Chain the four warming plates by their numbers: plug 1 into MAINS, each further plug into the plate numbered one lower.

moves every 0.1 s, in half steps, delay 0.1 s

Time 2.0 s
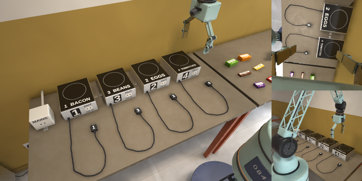C547 R579626459500600500459500591176e613454386

hold
B505500500
B516500500
B531500500
B543500500
B550500500
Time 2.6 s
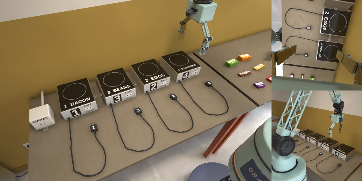C547 R571626456499600500459500591176e607454384

B550500500
B544500500
B534500500
B519500500
hold
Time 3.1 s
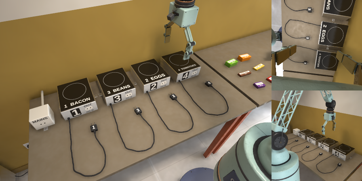C547 R549626446501600500459500591176e584454373

hold
hold
hold
hold
R476506482500510500460
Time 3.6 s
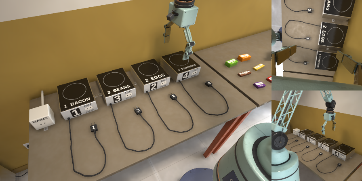C547 R550626446500600500459500591176e583454373

R449512463500520500460
R427516446501528499460
R415518438500534500460
R408522430499536501460
R407524432500538503460
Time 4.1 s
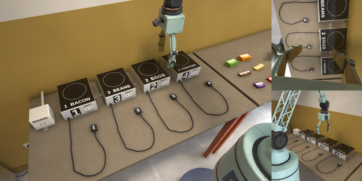C547 R533630433501600501482500598131e574455369

R407524432500538503469
R407524429497536503500
R408528431497536503500
R408530433499536504500
R407530432499536504500
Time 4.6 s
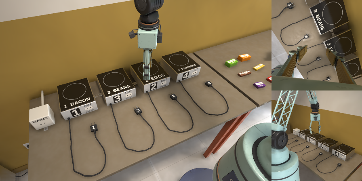C547 R507637414502600501518498598092e558458362

R410532432497536506500
R408534433497536506500
R410536432499536504500
R410540432497536503500
R411540433497536506500
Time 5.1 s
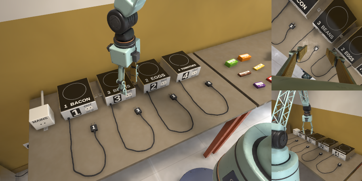C547 R483646396502600501551498586092e539464355

R411542436497534506500
R412546435499534504500
R411550436499534504500
R415552438499534504500
R418556440499534504500
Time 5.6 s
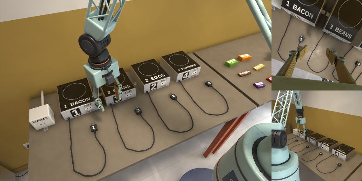C547 R459658378502600501577498564092e519475348

R420560442499532504500
R428558448497526506500
R442552456497522506500
R458542469499518504500
R468532479499512504500
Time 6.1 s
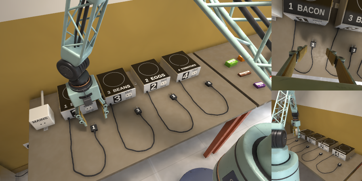C547 R440673364502600501591498542092e502489341

R483518489499506504500
hold
R500500500
hold
hold
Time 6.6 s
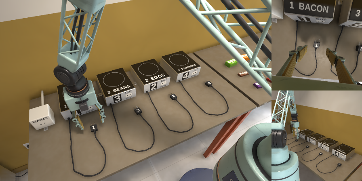C547 R437676362501600500593499538092e498493340

hold
R497526503500502500462
R496550504500506500500
R494562506
R497554503501504501500
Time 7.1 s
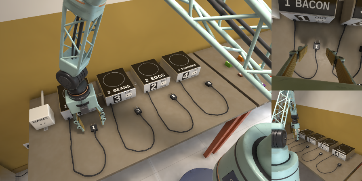C547 R436684363501600500593499536085e495497341

R499544501
R499532501
R500516500
R500504500
hold
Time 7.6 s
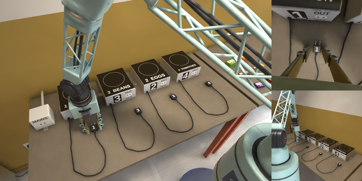C547 R436693363500600500594500534054e490505343

R500498500500500500460
R500500500500500500460
R500500500500500500460
R500500500500500500460
R500500500500500500464
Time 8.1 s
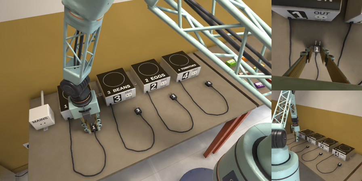C547 R436692363500600500594500534036e490504343

hold
hold
hold
R494474497
R486450494
R463438486500498500500
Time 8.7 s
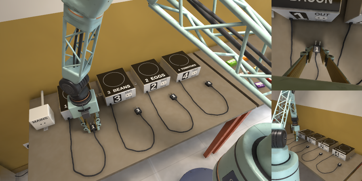C547 R435689363500600500594500534035e491503343

R438448477499496499500
R412462469499496499500
R395474469500496500500
R386486473500496503500
R384494477500496503500
